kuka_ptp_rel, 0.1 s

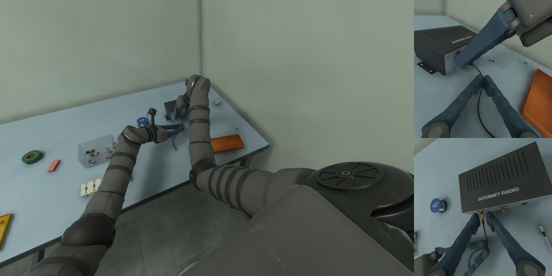R joints 44 -10 29 84 136 116 -51, 712 -292 47, 52 18 -83, -12 -95 -28, 15. L joints 47 -16 -31 44 -127 59 -72, 651 -268 27, 21 -89 -40, -95 -29 14, 0. Camera 87 -44 577, 57 -38 -72, -56 -83 0

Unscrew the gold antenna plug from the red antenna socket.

R: PTP_REL {A1 0.98, A2 0.77, A3 4.74, A4 -2.39, A5 4.13, A6 1.81, A7 -0.93}
L: GRIP(0.2)
